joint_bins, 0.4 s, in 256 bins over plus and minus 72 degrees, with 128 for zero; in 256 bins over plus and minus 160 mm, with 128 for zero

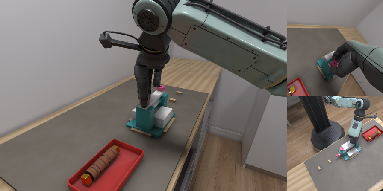R joints -12 32 80 -36 -100 66, 718 16 127, 0 0 -100, 43 -90 -1, 28, tips 20 32 149, 31 80 149, 8 79 150, -14 52 68. Torso joints 691. Camera 522 415 334, 41 -82 -41, -89 -46 2

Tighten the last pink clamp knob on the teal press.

137 115 149 155 150 69 73 128 128 128 128 128 128 128 129 128 129 125 135 128
